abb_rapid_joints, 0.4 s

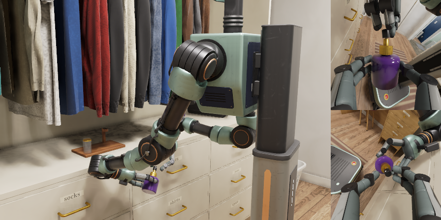R joints -5 -1 104 48 -95 -26, 395 -62 785, 0 76 -65, 85 34 40, 28, tips 0 -23 146, 12 23 147, -12 22 146. L joints 23 -6 49 48 -108 -2, 393 0 732, -53 -73 -43, -83 33 45, 53, tips 0 34 145, 12 -36 147, -12 -36 146. Torso joints 695. Base. Camera -339 1067 1298, 51 -83 -20, -85 -52 0
T_ROB_R: MoveAbsJ [-5.4,-0.9,104.0,48.3,-95.3,-25.9], vmax, fine, tool0;
T_ROB_R: g_MoveTo 28.3;
T_ROB_R: Set_thumb [0.0,-22.8,145.5];
T_ROB_R: Set_index [11.5,22.9,146.8];
T_ROB_R: Set_middle [-11.5,22.4,146.4];
T_ROB_L: MoveAbsJ [22.6,-6.4,48.7,47.9,-107.7,-2.5], vmax, fine, tool0;
T_ROB_L: g_MoveTo 53.0;
T_ROB_L: Set_thumb [0.0,34.4,144.7];
T_ROB_L: Set_index [11.5,-35.8,146.6];
T_ROB_L: Set_middle [-11.5,-35.5,146.2];
Set_torso [695.1];
Set_base [0.0,0.0,0.0];

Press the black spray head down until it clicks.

T_ROB_R: MoveAbsJ [-4.1,-2.4,103.5,45.1,-97.8,-25.8], vmax, fine, tool0;
T_ROB_R: g_MoveTo 17.4;
T_ROB_R: Set_thumb [0.0,-17.8,145.5];
T_ROB_R: Set_index [11.5,15.9,146.8];
T_ROB_R: Set_middle [-11.5,16.7,146.4];
T_ROB_L: g_MoveTo 38.1;
T_ROB_L: Set_thumb [0.0,-3.5,129.1];
T_ROB_L: Set_index [11.5,-1.9,136.1];
T_ROB_L: Set_middle [-11.5,-2.4,136.0];
Set_base [0.1,0.2,0.0];
